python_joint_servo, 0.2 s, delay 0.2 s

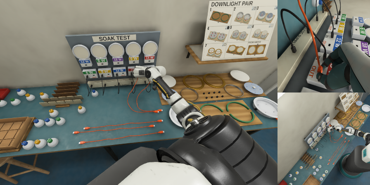R joints 15 35 88 56 -42 -90, 595 -432 157, 73 -38 -57, 48 88 3, 1, tips 16 36 124, 16 58 126, 7 45 63, -10 43 56, -22 42 51. Torso joints 438. Base. Head -36 50. Camera 51 -48 717, 52 -38 -76, -59 -81 0
arm.servo_j([0.256, 0.613, 1.534, 0.984, -0.732, -1.565])
arm.gripper.move(0.001)
arm.move_thumb(0.016, 0.036, 0.124)
arm.move_index(0.016, 0.058, 0.126)
arm.move_middle(0.007, 0.045, 0.063)
arm.move_ring(-0.010, 0.043, 0.056)
arm.move_little(-0.022, 0.042, 0.051)
torso.move(0.438)
base.move(0.000, 0.000, 0.000)
head.move(-0.629, 0.868)

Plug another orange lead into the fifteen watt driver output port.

arm.servo_j([0.287, 0.606, 1.494, 0.992, -0.736, -1.595])
arm.gripper.move(0.000)
arm.move_thumb(0.018, 0.064, 0.110)
arm.move_index(0.022, 0.027, 0.110)
arm.move_little(-0.021, 0.042, 0.051)
